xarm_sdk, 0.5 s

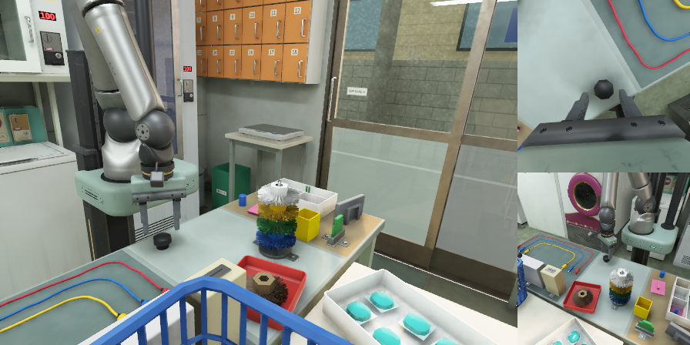R 334 -98 55, -1 0 -100, -50 -87 0, 56. Camera 891 -463 399, -58 75 -31, 78 62 4
arm.set_servo_cartesian([334.2, -97.5, 54.6, 180.0, 0.3, -29.9])
arm.set_gripper_position(434)

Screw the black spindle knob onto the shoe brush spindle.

arm.set_servo_cartesian([335.1, -98.2, 20.1, 180.0, 0.3, -29.0])
